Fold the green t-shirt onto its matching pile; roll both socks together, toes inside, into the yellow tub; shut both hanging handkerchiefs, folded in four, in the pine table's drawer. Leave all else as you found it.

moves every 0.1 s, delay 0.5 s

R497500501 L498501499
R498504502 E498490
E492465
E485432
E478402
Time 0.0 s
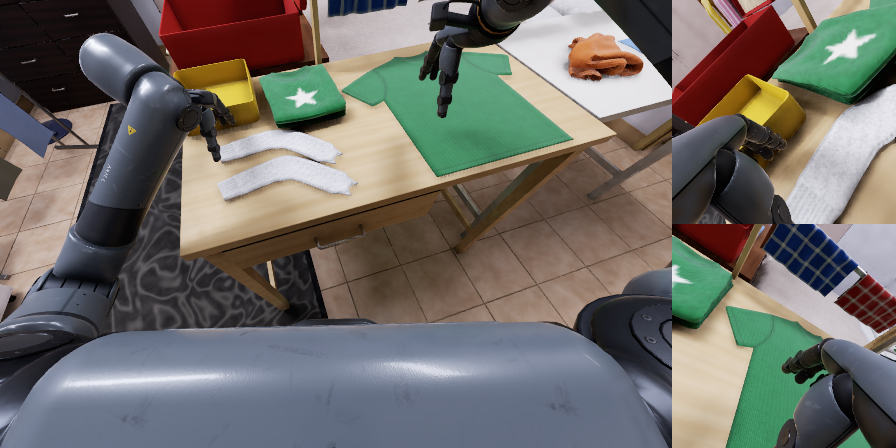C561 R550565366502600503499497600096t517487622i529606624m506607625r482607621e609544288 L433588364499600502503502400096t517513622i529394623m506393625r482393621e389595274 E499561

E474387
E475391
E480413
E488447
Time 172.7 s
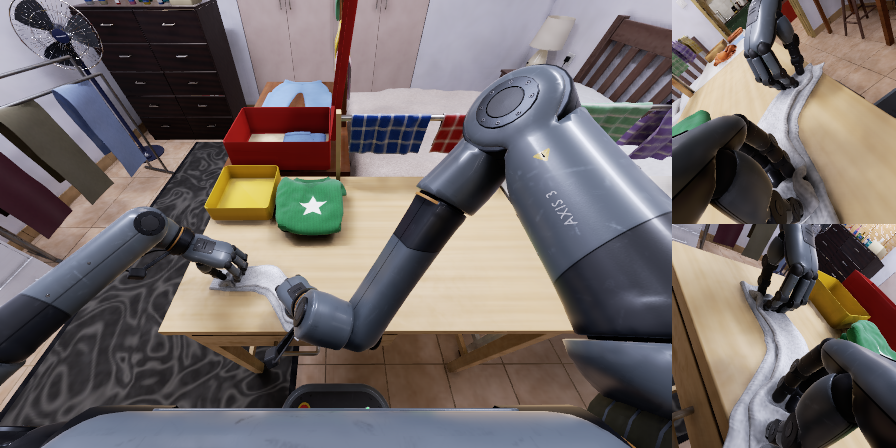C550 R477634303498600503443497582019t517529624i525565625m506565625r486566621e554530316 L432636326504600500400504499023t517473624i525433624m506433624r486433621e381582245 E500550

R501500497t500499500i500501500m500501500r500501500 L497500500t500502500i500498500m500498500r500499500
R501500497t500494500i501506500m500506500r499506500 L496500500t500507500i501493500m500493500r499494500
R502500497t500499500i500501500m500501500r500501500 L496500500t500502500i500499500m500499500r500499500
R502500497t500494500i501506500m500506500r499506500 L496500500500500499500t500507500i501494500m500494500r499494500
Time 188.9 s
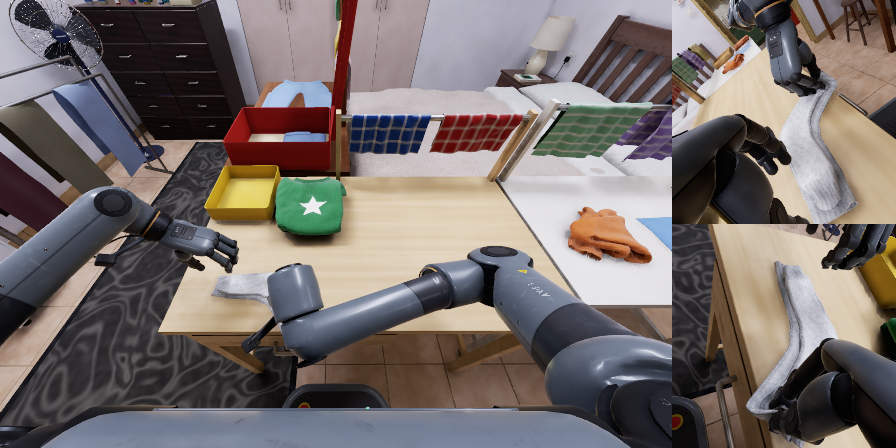C550 R477634297520594474441533574000t516538625i524552626m506552626r487548621e573590302 L428622326506600500400506499056t517490624i527418624m506417625r484417621e379578244 E500550

R497499503506500505500t502516495i499492497m500496497r500504500
R498500502508500507500t501499499i500505499m500506499r499510500
R499500503509500507500t501503499i500501499m500500499r500504500
R498501503509500507500t501497499i501507499m500505499r499507500
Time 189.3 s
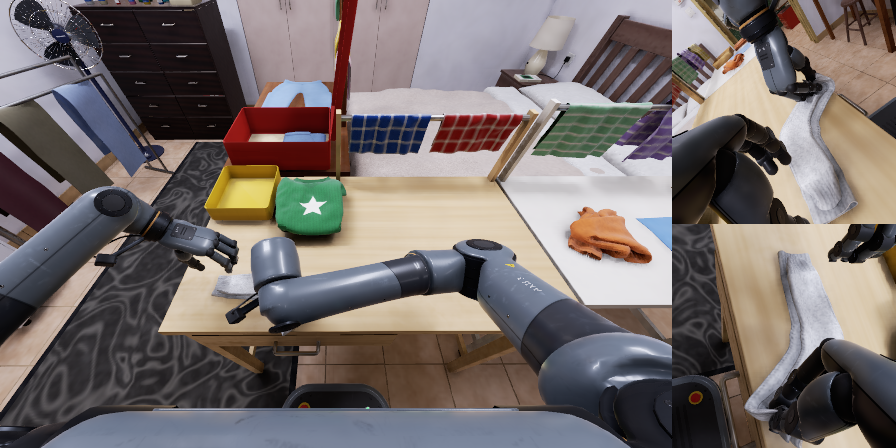C550 R475632299530587461446549568000t516538625i524552626m506552626r487548621e565589304 L428622326506600500400506499056t517490624i527418624m506417625r484417621e379578244 E500550

R497501503509500507500t501498499i500502499m500502499r500502500
R498501502509500507500t501492498i501507498m500508499r499507500
R498501502509500508500t500497500i500501500m500502500r500502500
R498501502509500508500t500493501i501506501m500506501r499507500
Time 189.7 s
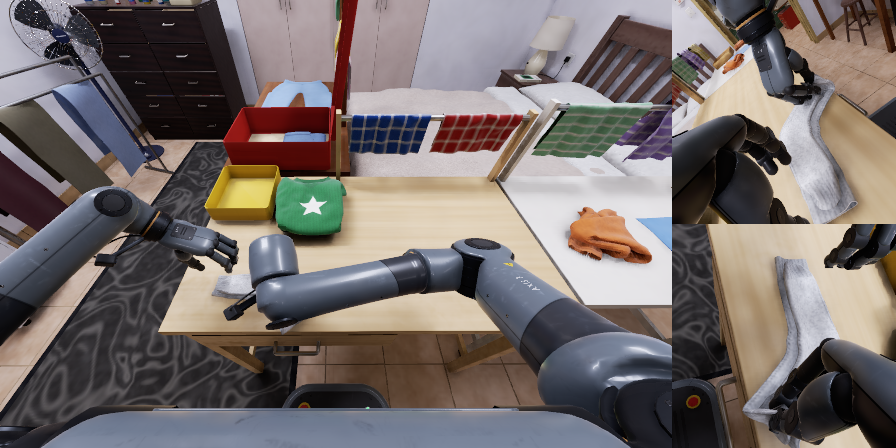C550 R474632300527589465444545570000t516538625i524554626m506554625r487552621e565589304 L428622326506600500400506499056t517490624i527418624m506417625r484417621e379578244 E500550

R498502503509500508500
R498503503509500508500t500492500i501507500m500508500r499508500
R498503503510501508500t500498500i500501500m500501500r500501500
R498502503510501507500t500495500i500505500m500505500r500505500
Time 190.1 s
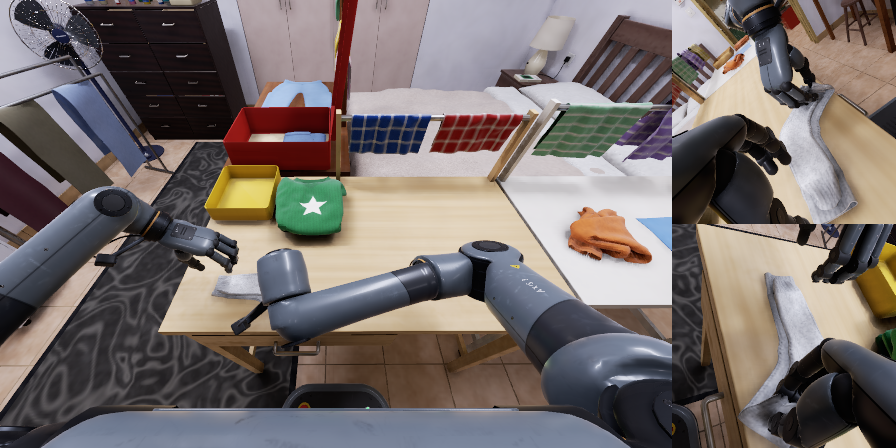C550 R473632302518596478440528575007t517536623i525559624m506559624r486558621e570589303 L428622326506600500400506499056t517490624i527418624m506417625r484417621e379578244 E500550

R498502502509500507500t500495500i500505500m500505500r500505500
R498502501
R499501501502500502500t500497500m500502500
hold
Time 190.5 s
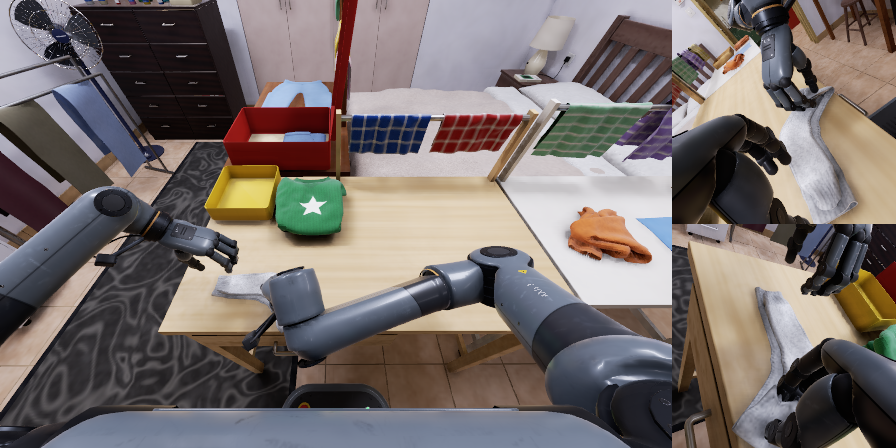C550 R471633304506599491438510578021t517528624i525566625m506566625r486566621e574591301 L428622326506600500400506499056t517490624i527418624m506417625r484417621e379578244 E500550

R500500500500500500500t500499500
hold
hold
hold
